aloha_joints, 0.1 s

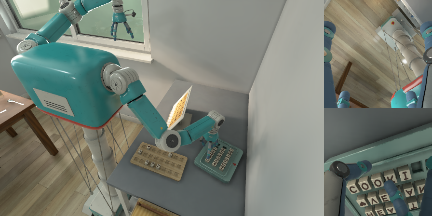R joints -14 40 31 82 41 -93 47, 201 -665 77, -2 0 -100, 17 -99 -1, 28, tips 0 -21 124, 91 0 113, 0 21 123, -96 0 109. L joints 113 23 -63 69 -71 107 -15, 419 -16 568, 0 0 -100, 0 -100 0, 126, tips 0 73 123, 73 0 123, 0 -73 123, -73 0 123. Torso joints 673. Base. Camera -476 -656 894, 70 30 -65, 39 -92 0
[1.966, 0.402, -1.101, 1.210, -1.241, 1.872, -0.254, 1.00, 0.000, 0.073, 0.123, 0.073, 0.000, 0.123, 0.000, -0.073, 0.123, -0.073, 0.000, 0.123, -0.245, 0.695, 0.544, 1.438, 0.712, -1.615, 0.826, 0.22, 0.000, -0.021, 0.124, 0.091, 0.000, 0.113, 0.000, 0.021, 0.123, -0.096, 0.000, 0.109, 0.673, 0.000, 0.000, 0.000]

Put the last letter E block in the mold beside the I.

[1.966, 0.402, -1.101, 1.210, -1.241, 1.872, -0.254, 1.00, 0.000, 0.073, 0.123, 0.073, 0.000, 0.123, 0.000, -0.073, 0.123, -0.073, 0.000, 0.123, -0.329, 0.672, 0.516, 1.569, 0.737, -1.617, 0.738, 0.23, 0.000, -0.020, 0.124, 0.094, 0.000, 0.110, 0.000, 0.022, 0.124, -0.095, 0.000, 0.109, 0.673, 0.000, 0.000, 0.000]
